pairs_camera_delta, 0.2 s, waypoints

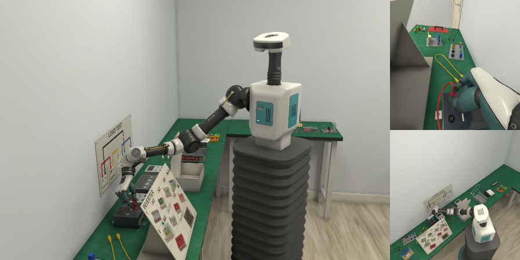R -283 342 1648, 40 92 2, -54 26 -80, 0, tips 15 37 125, 16 58 126, 7 45 63, -10 43 57, -22 42 51. Base. Camera 920, -1 -96 -30

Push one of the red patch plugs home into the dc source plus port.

position x=+1 y=+4 z=+0 rotation rx=-0.3 ry=-0.1 rz=+0.3 grip=-1 thumb thumb_x=+2 thumb_y=+9 thumb_z=-3 index index_x=+1 index_y=-10 index_z=-3 middle middle_x=+0 middle_y=+0 middle_z=+0 ring ring_x=+0 ring_y=+0 ring_z=+0 little little_x=+0 little_y=+0 little_z=+0
